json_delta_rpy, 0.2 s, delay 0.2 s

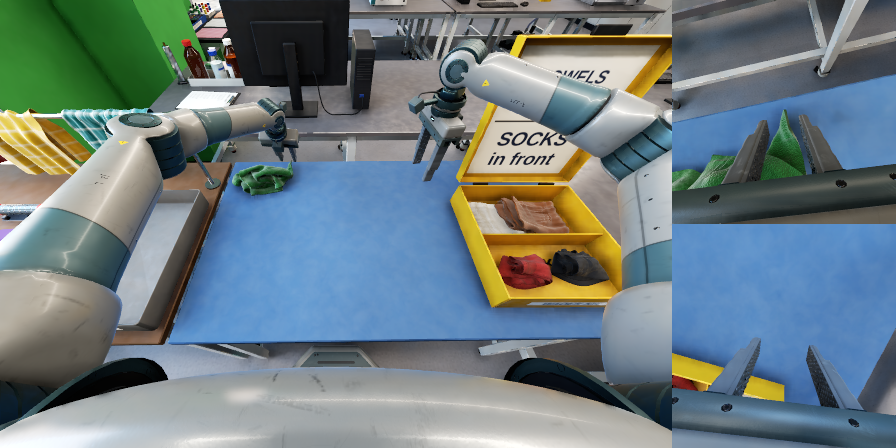R 641 -251 216, 0 0 -100, 99 17 0, 66. L 880 195 64, 40 0 -91, -5 -100 -2, 44. Base. Head 0 54. Camera 130 -1 653, 58 0 -82, 0 -100 0

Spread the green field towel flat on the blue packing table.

{"left": {"position": {"x": 4.9, "y": -0.1, "z": -14.5}}}
